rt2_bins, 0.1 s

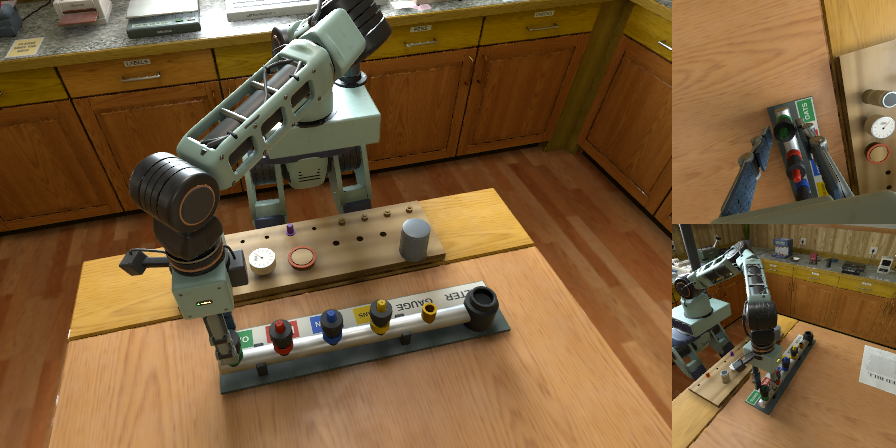R 595 -224 109, 0 0 -100, -100 0 0, 43. Base. Camera 976 -139 694, -69 15 -71, 23 97 -2

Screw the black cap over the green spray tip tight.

0 128 128 128 128 128 171 175 128 128 128
